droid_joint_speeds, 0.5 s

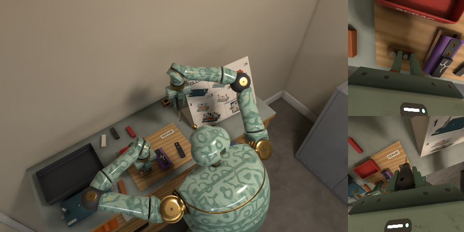R joints 149 17 -104 77 -92 123 -151, 512 -76 249, 0 1 -100, -24 -97 -1, 33. L joints 127 55 -99 133 -110 106 42, 403 207 42, 1 0 -100, -2 -100 0, 21. Torso joints 189. Base. Camera -222 366 1269, 53 -29 -79, -55 -83 -6

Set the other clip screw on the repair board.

[0.00, 0.00, 0.00, 0.00, 0.00, 0.00, 0.00, 1.00, 0.08, -0.03, 0.06, -0.04, 0.08, 0.08, -0.04, 0.81, 0.000, 0.000, 0.000, 0.000]
